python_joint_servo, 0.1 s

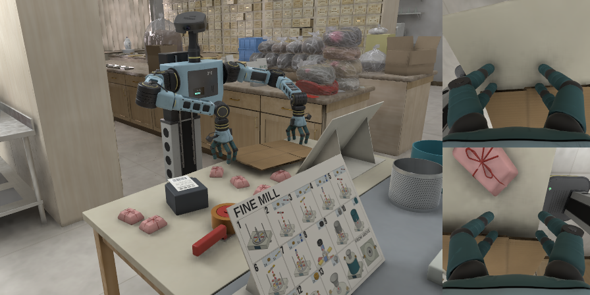R joints 89 48 -105 110 -94 72 61, 433 -157 843, 0 7 -100, -100 -2 0, 69, tips 19 -43 131, 19 43 131, -19 43 131, -19 -41 131. L joints 66 65 -81 97 -102 79 23, 469 337 815, 0 0 -100, 99 -17 0, 69, tips 19 43 131, 19 -42 131, -19 -43 131, -19 42 131. Torso joints 667. Base. Camera 1522 -1144 1396, -71 63 -33, 67 74 -3
right.servo_j([1.557, 0.836, -1.839, 1.923, -1.645, 1.254, 1.069])
right.gripper.move(0.069)
right.move_thumb(0.019, -0.043, 0.131)
right.move_index(0.019, 0.043, 0.131)
right.move_middle(-0.019, 0.043, 0.131)
right.move_ring(-0.019, -0.041, 0.131)
left.servo_j([1.152, 1.132, -1.409, 1.695, -1.780, 1.376, 0.401])
left.gripper.move(0.069)
left.move_thumb(0.019, 0.043, 0.131)
left.move_index(0.019, -0.042, 0.131)
left.move_middle(-0.019, -0.043, 0.131)
left.move_ring(-0.019, 0.042, 0.131)
torso.move(0.667)
base.move(0.000, 0.000, 0.000)

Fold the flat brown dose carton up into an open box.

right.servo_j([1.602, 0.858, -1.809, 1.943, -1.565, 1.256, 1.039])
right.move_ring(-0.019, -0.043, 0.131)
left.servo_j([1.153, 1.129, -1.409, 1.697, -1.776, 1.377, 0.396])
left.move_thumb(0.018, 0.043, 0.131)
left.move_index(0.019, -0.043, 0.131)
left.move_ring(-0.019, 0.043, 0.131)
